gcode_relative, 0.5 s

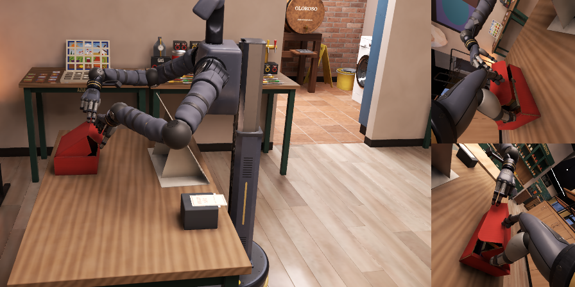R 554 -49 161, 13 28 -95, -9 96 27, 84, tips 15 -3 125, 24 96 126, 6 97 125, -10 41 66, -22 39 60. L 483 135 142, 46 -17 -87, -11 96 -24, 83, tips 15 2 125, 24 -95 126, 6 -96 125, -10 -41 66, -21 -39 60. Base. Camera 197 1906 790, -9 -93 -35, -100 7 5

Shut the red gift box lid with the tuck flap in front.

T1 G91 G1 X-2.0 Y-0.2 Z1.7 A-2.7 B-0.2 C-0.7 S82.7
T1 M100 (middle) -0.5 -1.4 0.6
T2 G91 G1 X-0.9 Y0.6 Z-7.6 A2.2 B0.7 C1.4 S82.8
